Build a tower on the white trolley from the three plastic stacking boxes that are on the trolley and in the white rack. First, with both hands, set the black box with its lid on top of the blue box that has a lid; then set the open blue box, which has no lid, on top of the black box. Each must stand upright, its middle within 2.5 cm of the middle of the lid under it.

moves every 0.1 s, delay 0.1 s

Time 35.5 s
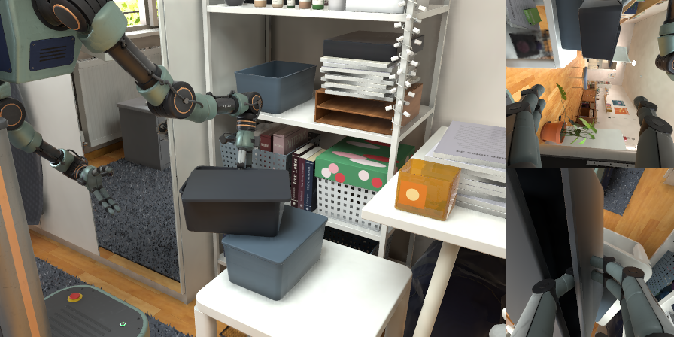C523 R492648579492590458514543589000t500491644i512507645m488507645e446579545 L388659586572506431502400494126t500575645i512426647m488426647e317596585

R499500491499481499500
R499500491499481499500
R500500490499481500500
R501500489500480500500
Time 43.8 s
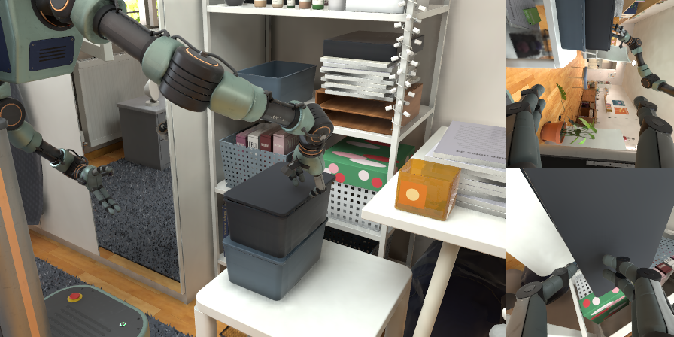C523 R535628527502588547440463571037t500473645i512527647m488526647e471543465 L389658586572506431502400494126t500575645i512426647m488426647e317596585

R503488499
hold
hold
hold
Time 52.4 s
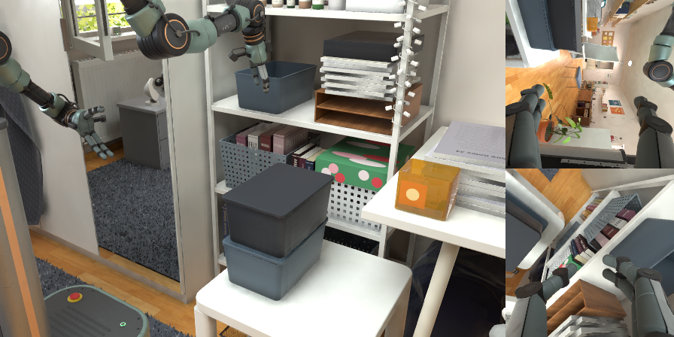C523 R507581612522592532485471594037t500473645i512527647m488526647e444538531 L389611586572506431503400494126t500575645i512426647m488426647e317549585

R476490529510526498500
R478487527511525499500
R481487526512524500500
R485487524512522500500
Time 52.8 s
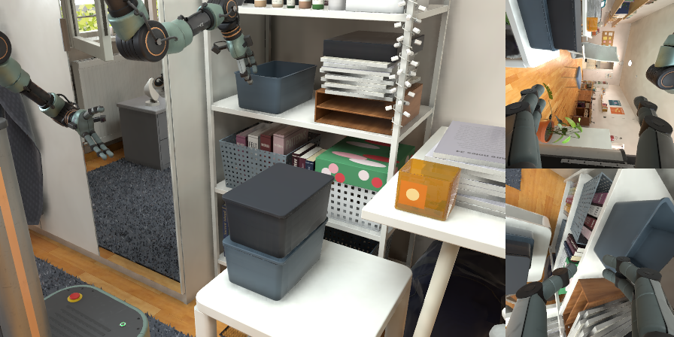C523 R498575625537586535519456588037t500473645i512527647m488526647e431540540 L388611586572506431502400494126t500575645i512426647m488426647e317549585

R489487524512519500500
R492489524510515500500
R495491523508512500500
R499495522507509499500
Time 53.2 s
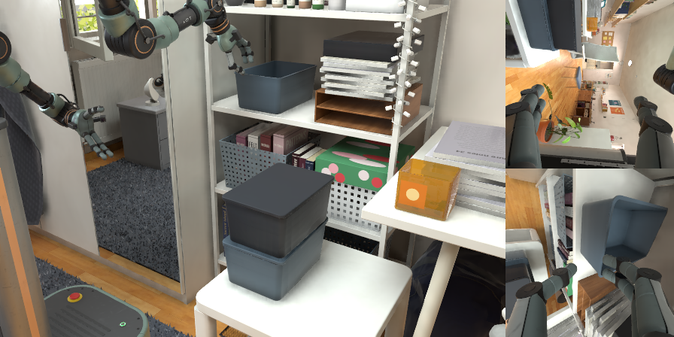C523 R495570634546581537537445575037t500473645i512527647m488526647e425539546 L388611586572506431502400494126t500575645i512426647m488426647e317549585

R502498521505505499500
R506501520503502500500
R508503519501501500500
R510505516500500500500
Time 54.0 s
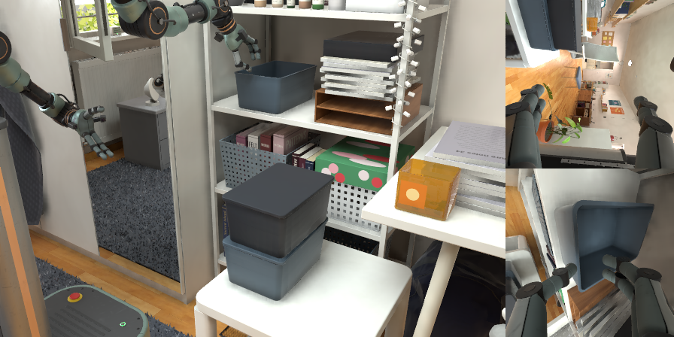C523 R503572649549579538541441570037t500473645i512527647m488526647e432529558 L388611586572506431502400494126t500575645i512426647m488426647e317549585

R509504505
R506502502499499500500
hold
R499501499500500500500
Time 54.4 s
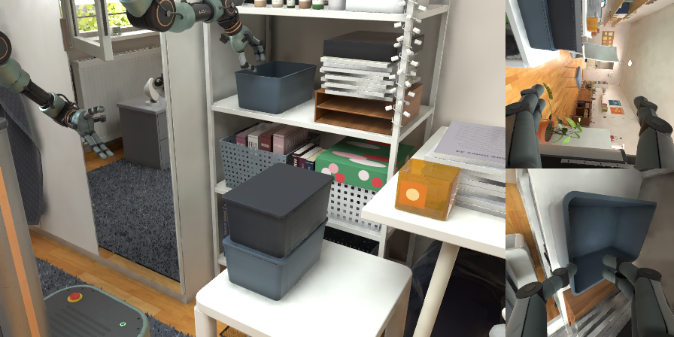C523 R506573651548580537540442571037t500473645i512527647m488526647e436525561 L388611586572506431502400494126t500575645i512426647m488426647e317549585

R499501499
R499502498
R499507493499499501500
R498515489497498502500
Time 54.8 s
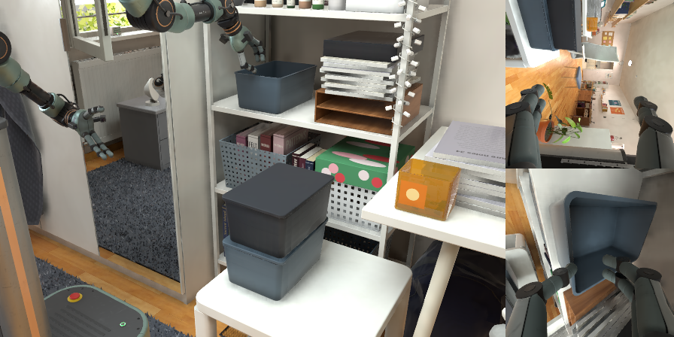C523 R506574650547580537540443572037t500473645i512527647m488526647e436526560 L388611586572506431502400494126t500575645i512426647m488426647e317549585

R498521491498498502500
R499525496
R499524499 L500503500
R499522499
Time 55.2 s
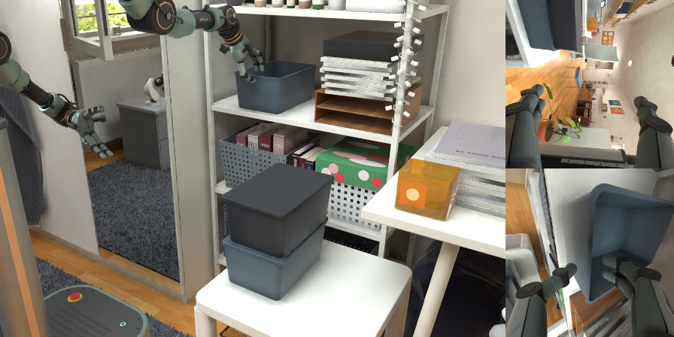C523 R505583647545582537540445574037t500473645i512527647m488526647e437527559 L388611586572506431502400494126t500575645i512426647m488426647e317549585

R499518498
R499515498
R499509498
hold
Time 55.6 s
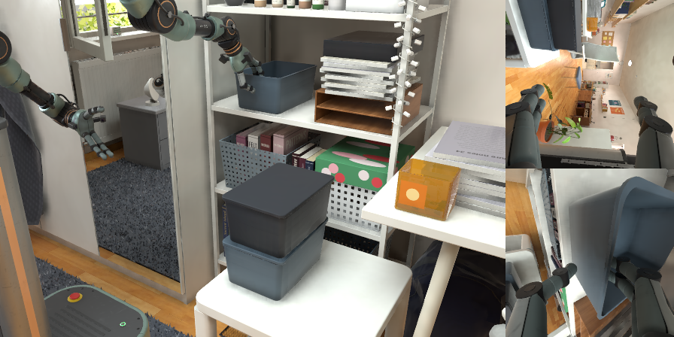C523 R505590647545581537540445574037t500473645i512527647m488526647e437526560 L388611586572506431502400494126t500575645i512426647m488426647e317549585

hold
R500501500
hold
R500501500t500504500i500496500m500495500
Ri500495500m500494500
Rt500504500i500495500m500494500
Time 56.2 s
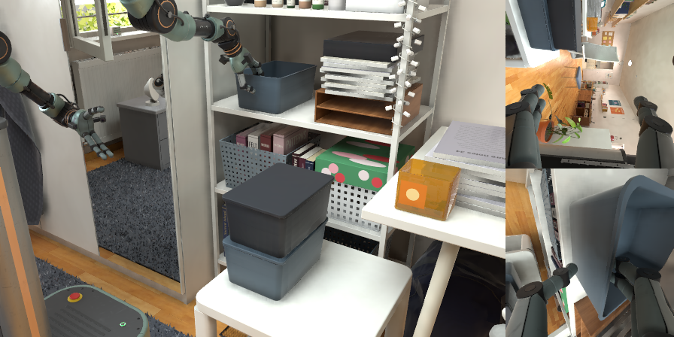C523 R505590647545581537540445574033t500474645i512525647m488524647e437526560 L388611586572506431502400494126t500575645i512426647m488426647e317549585

Rt500504500i500495500m500494500
Rt500504500i500495500m500494500
Rt500504500i500495500m500494500
Rt500504500i500495500m500497499
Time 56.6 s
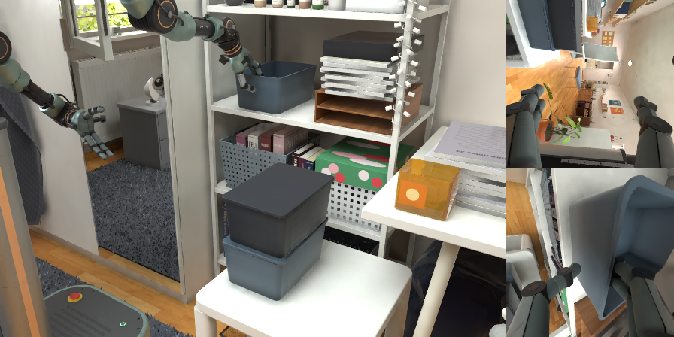C523 R505590647545581537540445574022t500479645i512519647m488518647e437526560 L388611586572506431502400494126t500575645i512426647m488426647e317549585

Rt500504500i500495500m500500499
Rt500504500i500495500
Rt500504500i500495500m500501500
Rt500504500i500500499
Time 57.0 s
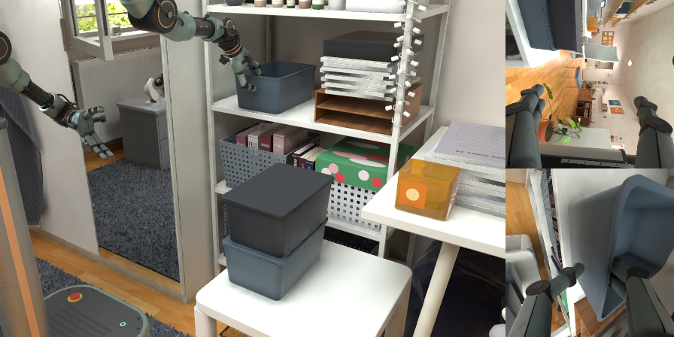C523 R505590647545581537540445574014t500485645i512514647m488517646e437526560 L388611586572506431502400494126t500575645i512426647m488426647e317549585

Rt500504500
Rt500504500
Rt500504500i500501500
Rt500504500
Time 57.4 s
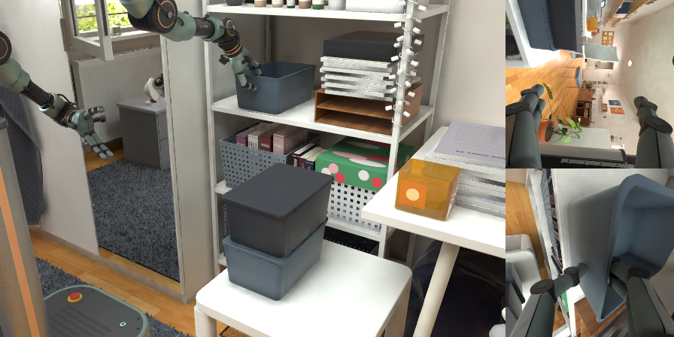C523 R505590647545581537540445574010t500489645i512515646m488517646e437526560 L388611586572506431502400494126t500575645i512426647m488426647e317549585

Rt500504500
Rt500504500i500501500
Rt500504498i500496499m500496499
Rt500504498m500495499
Rt500505497i500494498m500494498
Rt500505498
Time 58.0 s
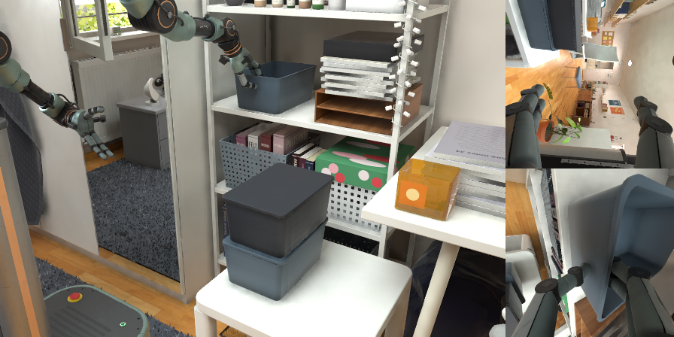C523 R505590647545582537540445574002t500494644i512513646m488514646e437526560 L388611586572506431502400494126t500575645i512426647m488426647e317549585

Rt500506497i500494498
Rt500507497i500493498m500495499
hold
Rt500508496i500493498m500494498
R500499500t500509495i500492497m500493497
R500490499502499498500t500510495i500491497
R498483496504499497500t500511495i500490496m500492497
R492486482504500497500
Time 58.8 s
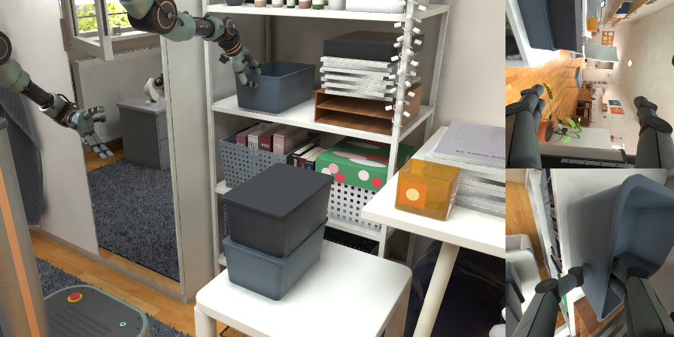C523 R505587647546580538538443573002t500495644i512513646m488513646e435529557 L388611586572506431503400494126t500575645i512426647m488426647e317549585

R487492468504500497500t500512494i500489495m500490496
R483496458503501497500
R482497452t500513493i500488495m500487494
R481498451501502499500
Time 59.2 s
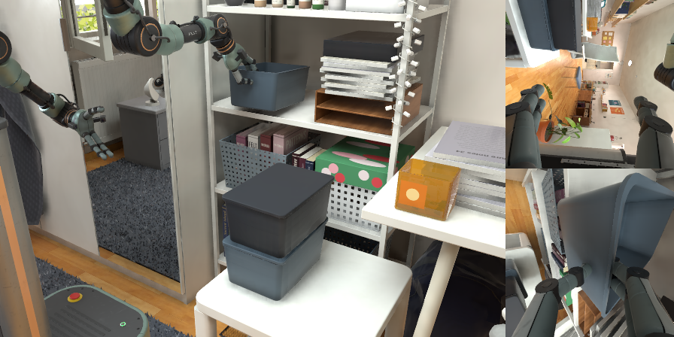C523 R498584632549577541537439571002t500495644i512513646m488515647e424542540 L388611586572506431502400494126t500575645i512426647m488426647e317549585

R482499452t500514493i500487495m500485494
R482499450501502499500
R483499450501503499500t500515492i500486494m500484493
R483499450
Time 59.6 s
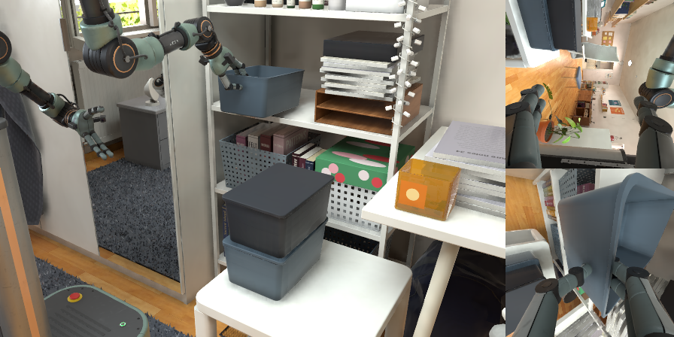C523 R489584611550577540538439569001t500495644i512512646m488514646e413549521 L388611586572506431502400494126t500575645i512426647m488426647e317549585

R484499451501502500500t500517491i500485493m500483492
R486499450501502500500
R488500449501502499500t500518490i500483493m500482492
R491502448500502499500t500519489m500481491
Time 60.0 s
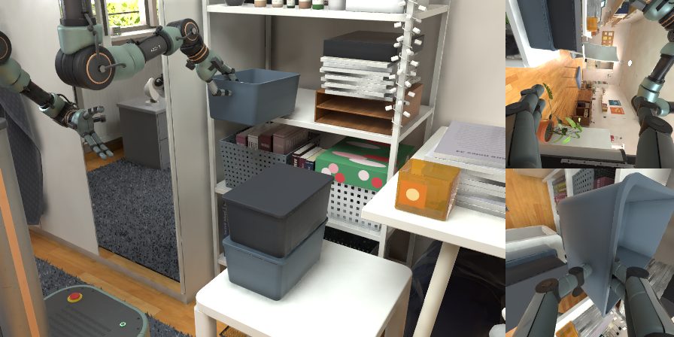C523 R482583589551577538541439568001t500495644i512512646m488514646e407549499 L388611586572506431502400494126t500575645i512426647m488426647e317549585

R493504448501502500500
R497507448501502499500t500520488i500482491m500480490
R500509447
R505511449t500521488i500481491m500479490
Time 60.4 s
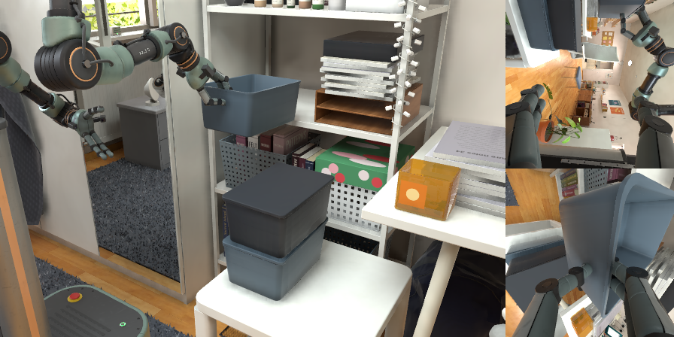C523 R479585566552577537542439567000t500495644i512512646m488514646e412540472 L388611586572506431502400494126t500575645i512426647m488426647e317549585

R509514449
R512516451501500500500t500522487i500480490m500478489
R515518452501499500500t500523486i500479490m500477489
R519519453501498499500
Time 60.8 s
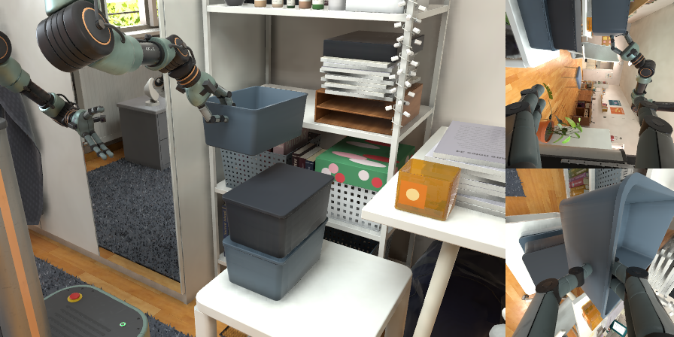C523 R483591544552577537542439567000t500496644i512512646m488514646e431519450 L389611586572506431502400494126t500575645i512426647m488426647e317549585

R522520453500498499500t500524485i500478489m500476488
R522520456500497499500
R522519458501497499500t500525484i500477488m500475487
R519517465501497499500
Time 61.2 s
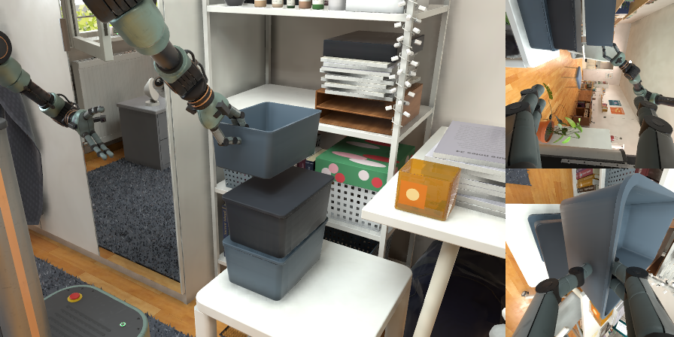C523 R492599523550577540539439569000t500496644i512512646m488513646e446500445 L389611586572506431503400494126t500575645i512426647m488426647e317549585

R513513476
R507509487500499500500t500526483i500476487m500475486
R502505496
hold
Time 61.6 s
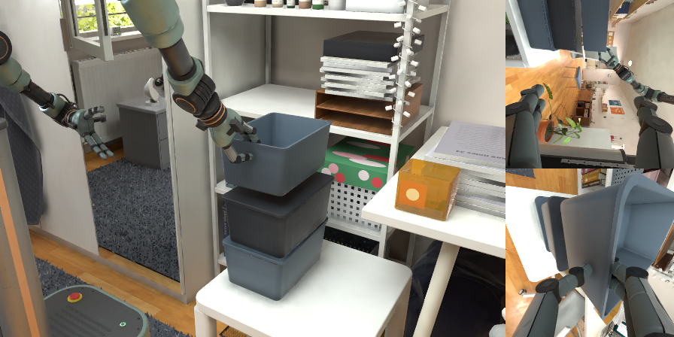C523 R497602513549577541537439570000t500496643i512512646m488513646e449497445 L389611586572506431503400494126t500575645i512426647m488426647e317549585

hold
hold
hold
R501511504501501498500
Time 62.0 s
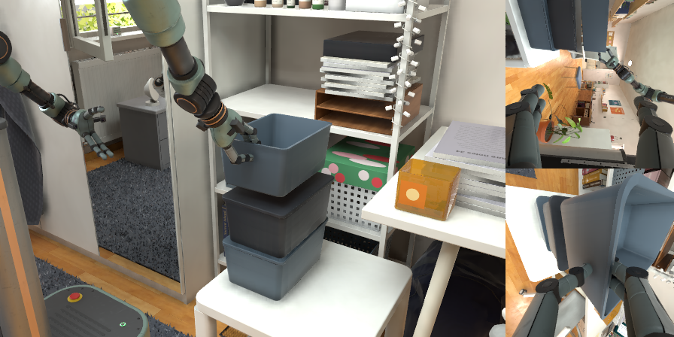C523 R497602513549577541537439570000t500496643i512512646m488513646e449497445 L389611586572506431503400494126t500575645i512426647m488426647e317549585

R501518506501502498500
R500520507500503500500
R500518506t500525484m500474486
R500515504499501500500
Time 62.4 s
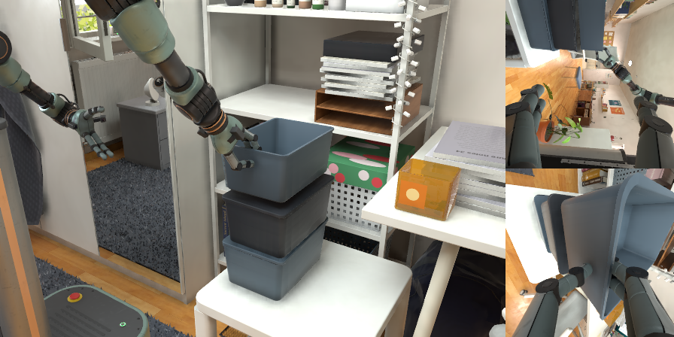C523 R498609515550577539539439569000t500496643i512512646m488513646e440509446 L388611586572506431503400494126t500575645i512426647m488426647e317549585

R500511503499501500500
R499507502499500501500
hold
R500503500500500500500
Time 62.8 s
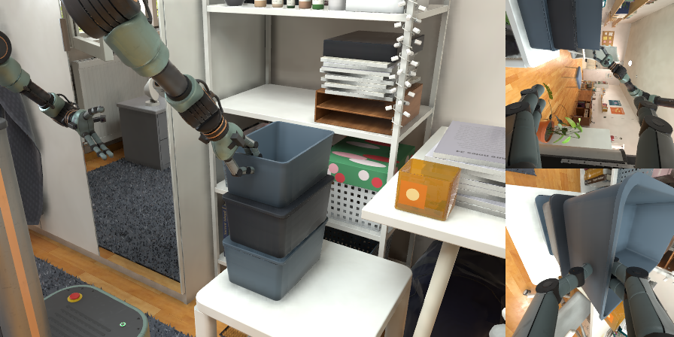C523 R498612515549578538540441570000t500496643i512512646m488513646e438512447 L388611586572506431503400494126t500575645i512426647m488426647e317549585

hold
hold
R500504501t500519489i500481491m500480490
Rt500507497i500493497m500493497
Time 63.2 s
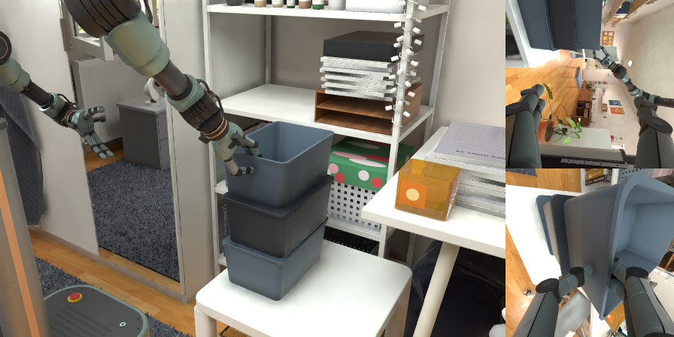C523 R498612515549578538540441570000t500496643i512512646m488513646e438512448 L388611586572506431502400494126t500575645i512426647m488426647e317549585

Rt500499500i500501500m500501500
Rt500498500i500502500m500502500
R500503501t500496500i500502500m500502500
Rt500495500i500503499m500503499
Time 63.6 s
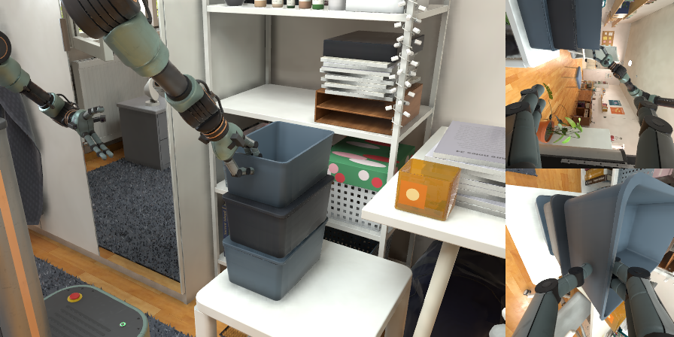C523 R498612515550578538540441570004t500495643i512515646m488516646e438512448 L388611586572506431502400494126t500575645i512426647m488426647e317549585

R500502501499500500500t500481501i500512500m500512500
Rt500481502m500511501
R500502500500500500500t500486502i500507501m500506501
hold
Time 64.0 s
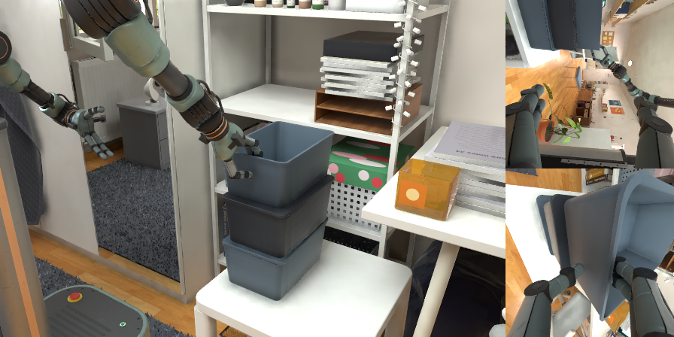C523 R498612515549579537540441570027t500480644i512523646m488524646e438512448 L389611586572506431503400494126t500575645i512426647m488426647e317549585

R499500500
R498489501497501500500
R497478501493501500500
R493471502492501500500
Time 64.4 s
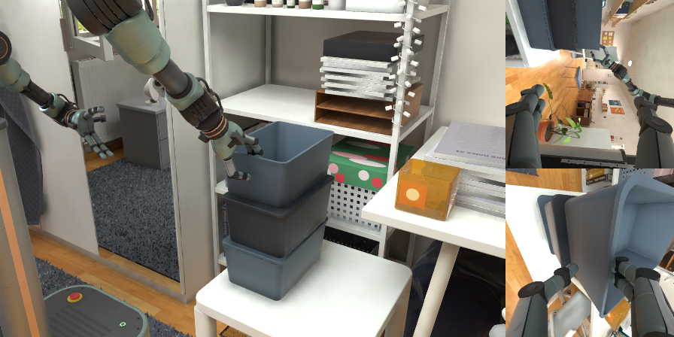C523 R497608515550580535541443572034t500474646i512525647m488525647e443506446 L388611586572506431503400494126t500575645i512426647m488426647e317549585

R487470504492501500500
R472476508494501499500
R459485511496501499500
R453489511497501499500
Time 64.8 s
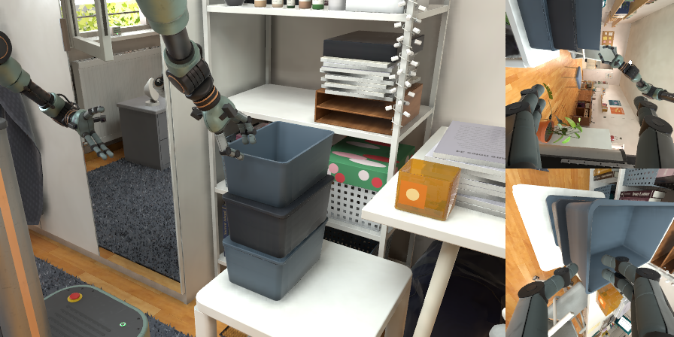C523 R489596517550583526542451576034t500474646i512525647m488525647e451495445 L389611586572506431503400494126t500575645i512426647m488426647e317549585

R453490511497501499500
R456490511497501499500
R457490511498500499500
R463491510498500499500
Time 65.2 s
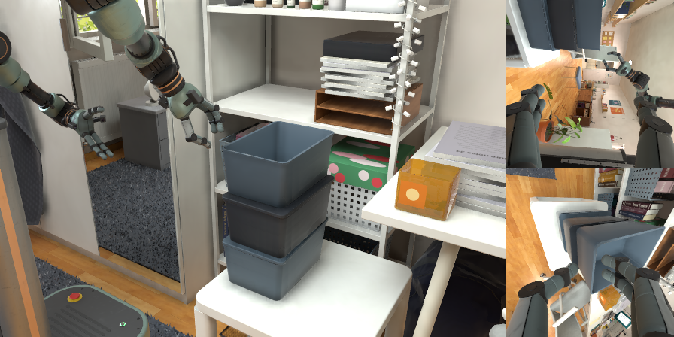C523 R469590522551583521542454578034t500474646i512525647m488525647e424507441 L388611586572506431502400494126t500575645i512426647m488426647e317549585

R469492508498500499500
R480496505
R492500502
R499502501500500500500
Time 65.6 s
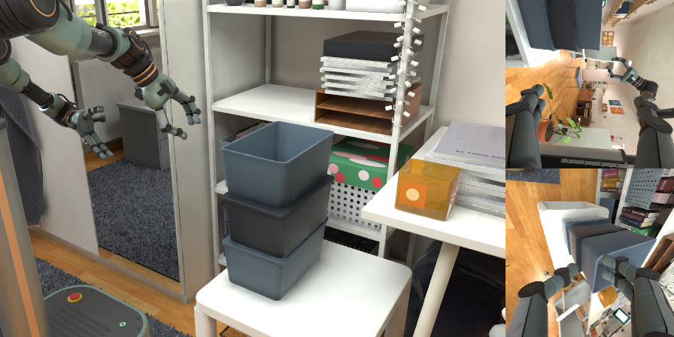C523 R459587524552583519542455579034t500474646i512525647m488525647e406513442 L388611586572506431502400494126t500575645i512426647m488426647e317549585

hold
hold
hold
hold
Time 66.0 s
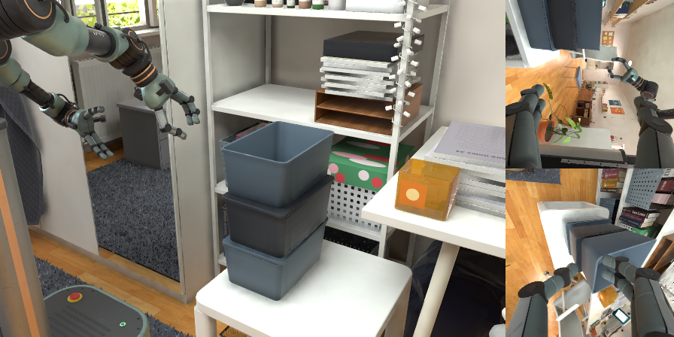C523 R459587524552583519542455579034t500474646i512525647m488525647e405513443 L389611586572506431503400494126t500575645i512426647m488426647e317549585

hold
hold
hold
hold
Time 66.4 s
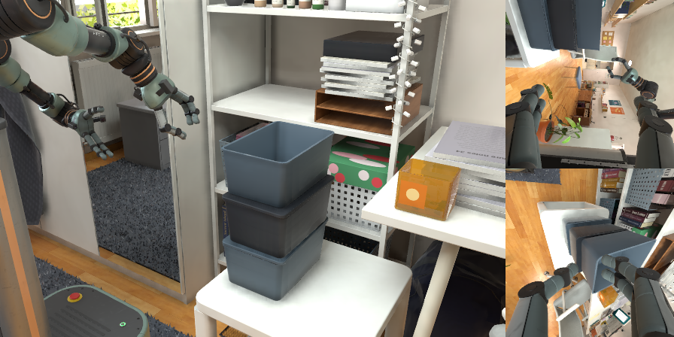C523 R459587524552583519542455579034t500474646i512525647m488525647e405513443 L388611586572506431502400494126t500575645i512426647m488426647e317549585

hold
hold
hold
hold
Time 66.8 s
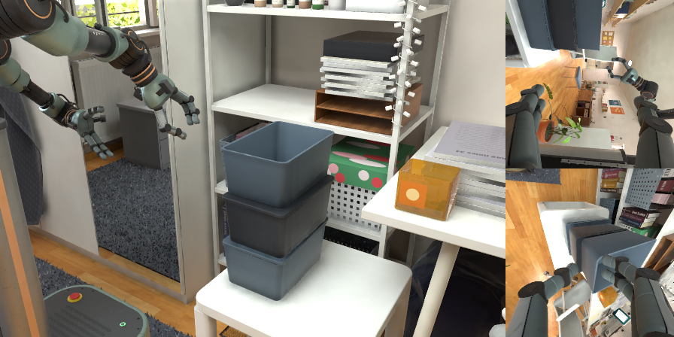C523 R459587524552583519542455579034t500474646i512525647m488525647e405513443 L388611586572506431502400494126t500575645i512426647m488426647e317549585

hold
hold
hold
hold
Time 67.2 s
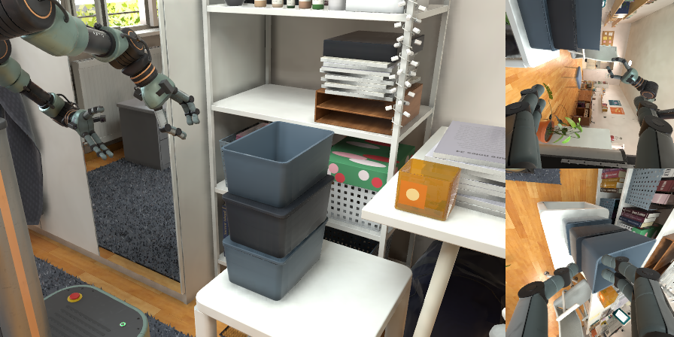C523 R459587524552583519542455579034t500474646i512525647m488525647e405513443 L388611586572506431502400494126t500575645i512426647m488426647e317549585

done
